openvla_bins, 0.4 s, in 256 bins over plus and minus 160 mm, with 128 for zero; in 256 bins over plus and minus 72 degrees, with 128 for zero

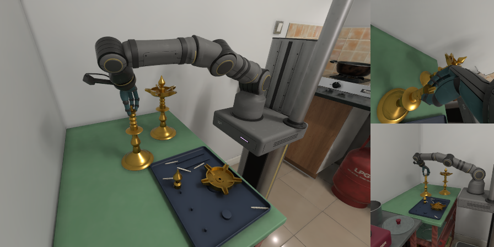R -186 -47 580, -4 88 48, 8 -48 88, 22, tips 14 22 105, 18 57 105, 3 57 105. Base. Camera 467, 4 -88 -48

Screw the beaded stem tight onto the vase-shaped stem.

128 128 128 129 120 123 71 128 117 131 128 135 130 128 132 129 128 128 128
